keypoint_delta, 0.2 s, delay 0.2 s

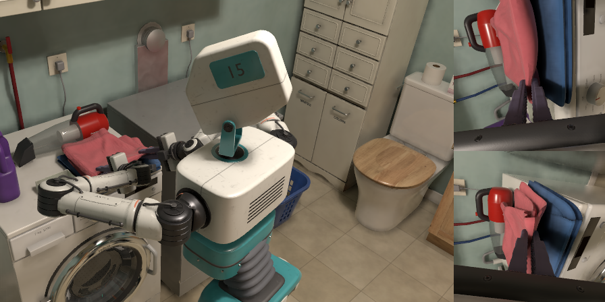R -223 1012 1457, -74 45 50, 33 89 -33, 7. L -350 1013 1333, -63 46 63, 32 89 -33, 9. Base. Camera 1937, 5 56 83, 100 -8 0

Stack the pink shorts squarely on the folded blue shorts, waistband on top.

R511518485499497502495489506 L511518486497490504501497500 B500500500
